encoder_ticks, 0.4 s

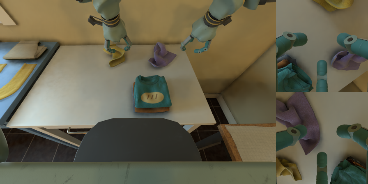R joints 129 42 -127 104 -105 72 48, 577 -251 985, 42 0 -91, -89 18 -42, 50, tips 0 -33 147, 28 16 146, -28 16 147. L joints 130 18 -127 100 -98 66 66, 578 87 985, 42 0 -91, 89 17 42, 50, tips 0 33 146, 28 -16 146, -28 -16 147. Torso joints 261. Base. Head 0 54. Camera 98 -1 1286, 58 0 -82, 0 -100 0
3521,2522,602,3231,850,2862,2595,50,0,-33,147,28,16,146,-28,16,147,3525,2249,599,3181,936,2794,2804,50,0,33,146,28,-16,146,-28,-16,147,261,0,0,2048,2047,2667

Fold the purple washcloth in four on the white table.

3498,2499,606,3180,883,2867,2537,38,0,-26,147,23,13,146,-23,13,147,3496,2217,611,3127,967,2806,2753,50,0,33,146,29,-17,146,-29,-16,146,261,0,0,2048,2047,2665
